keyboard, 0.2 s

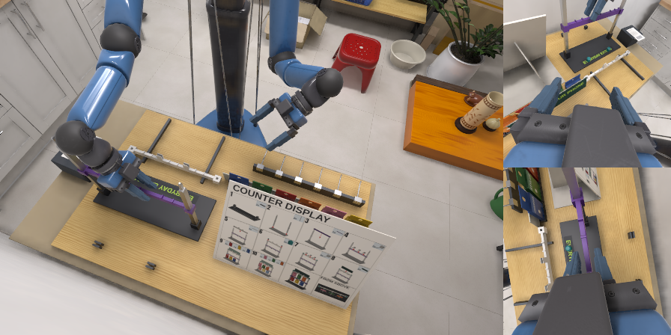R -246 712 307, 47 87 -16, -33 0 -94, 28. L 68 659 475, -74 57 -35, -43 -1 90, 94. Base. Camera 1763, 5 88 48, 100 -5 0

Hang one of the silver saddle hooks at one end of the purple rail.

R> a4 r21 w8 k1 e1 L> d4 f19 w6 i2 q5 l2 x40
